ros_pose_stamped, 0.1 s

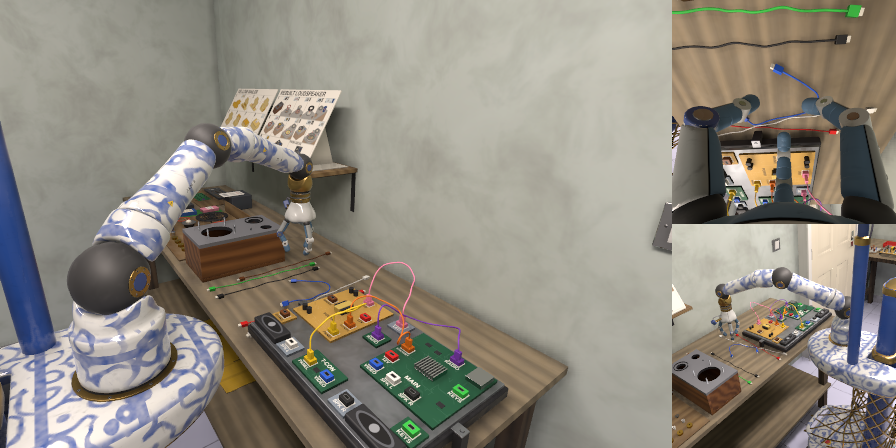R 587 288 135, 0 0 -100, 84 -55 0, 53, tips 0 -40 147, 27 16 146, -28 16 146. Base. Camera 17 -637 588, 57 75 -33, 80 -60 2
pose: {position: {x: 0.5867, y: 0.2884, z: 0.1347}, orientation: {x: 0.880, y: 0.474, z: 0.001, w: 0.001}}
gripper: {position: 0.0530}
thumb: {thumb_x: 0.0000, thumb_y: -0.0396, thumb_z: 0.1466}
index: {index_x: 0.0274, index_y: 0.0159, index_z: 0.1465}
middle: {middle_x: -0.0279, middle_y: 0.0161, middle_z: 0.1463}
base: {forward: 0.0000, left: 0.0000, turn_left: 0.000}

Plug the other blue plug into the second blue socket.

pose: {position: {x: 0.5915, y: 0.3040, z: 0.0943}, orientation: {x: 0.868, y: 0.497, z: 0.004, w: -0.002}}
gripper: {position: 0.0528}
thumb: {thumb_x: 0.0000, thumb_y: -0.0394, thumb_z: 0.1465}
index: {index_x: 0.0273, index_y: 0.0158, index_z: 0.1465}
middle: {middle_x: -0.0277, middle_y: 0.0161, middle_z: 0.1464}
